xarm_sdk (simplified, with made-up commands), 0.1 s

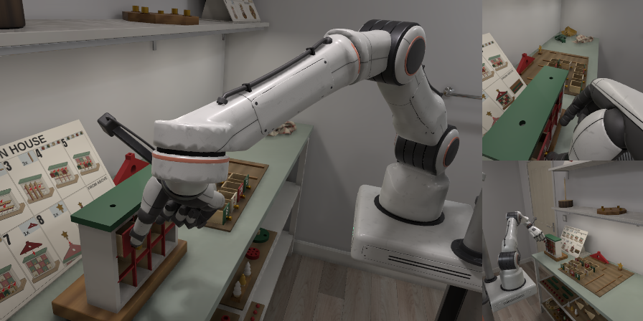R 543 455 1057, 48 0 -88, -2 -100 -1, 33, tips 21 29 176, 21 104 178, 9 61 100, -14 58 87, -31 56 79. Base. Camera 232 948 1427, 27 -88 -38, -94 -32 7
arm.set_servo_cartesian([542.6, 455.5, 1056.6, -179.3, -28.7, -1.3])
arm.set_gripper_position(204)
arm.move_thumb(20.8, 28.6, 176.5)
arm.move_index(21.0, 103.9, 178.0)
arm.move_middle(9.0, 61.3, 100.2)
arm.move_ring(-14.4, 57.9, 87.3)
arm.move_little(-31.1, 56.4, 78.9)
base.move(0.0, 0.0, 0.0)

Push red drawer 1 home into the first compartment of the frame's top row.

arm.set_servo_cartesian([549.6, 452.4, 1055.4, -180.0, -28.1, -1.2])
arm.set_gripper_position(202)
arm.move_thumb(20.7, 28.4, 176.5)
arm.move_index(21.0, 103.5, 178.0)
arm.move_middle(9.0, 62.0, 103.8)
arm.move_ring(-14.5, 58.2, 91.1)
arm.move_little(-30.1, 56.5, 82.2)
